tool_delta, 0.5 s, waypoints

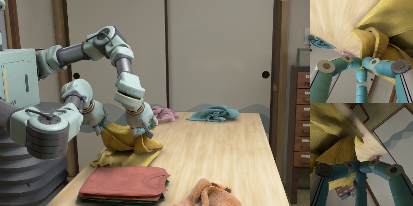R -207 344 1300, 15 64 75, -24 -72 66, 0, tips 0 -10 144, 5 2 142, -6 3 143. L -45 344 1257, 15 64 75, -57 68 -47, 2, tips 0 11 143, 8 -3 142, -8 -4 142. Base. Camera 1290, -1 20 98, 100 3 0

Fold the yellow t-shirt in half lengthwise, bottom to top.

R514468487501501500511t500517490i481491486m521488484 L515533485500500500502t500486492i481510487m520510486 B500501500
